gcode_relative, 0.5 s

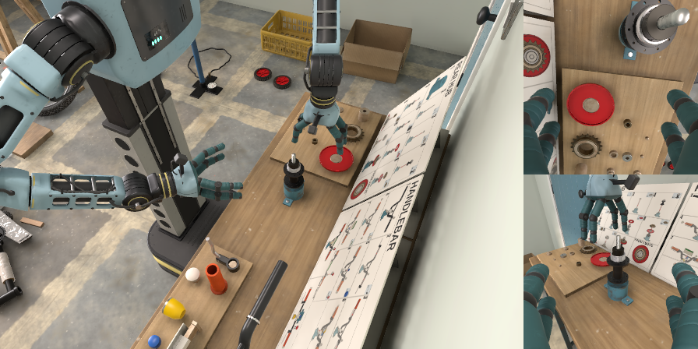R 320 -133 174, 63 76 -17, 77 -64 -1, 112, tips 19 -66 131, 19 66 131, -19 66 131, -19 -66 131. L 473 72 154, 0 -1 -100, -99 -11 0, 106, tips 19 61 131, 19 -61 131, -19 -61 131, -19 61 131. Base. Camera 706 -572 905, -33 51 -80, 88 48 -7

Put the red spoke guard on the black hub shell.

T1 G91 G1 X0.2 Y0.3 Z0.0
T2 G91 G1 X24.8 Y48.5 Z-46.1 A0.3 B0.0 C-0.5 S105.6
